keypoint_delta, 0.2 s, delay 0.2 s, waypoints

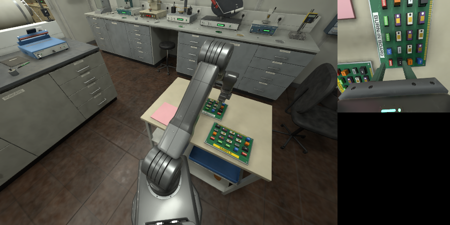R 378 637 644, 0 100 0, 53 0 85, 48. Base. Camera 737, 0 75 66, 100 0 0

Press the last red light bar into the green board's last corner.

R466455565470500459526500541 B500500500
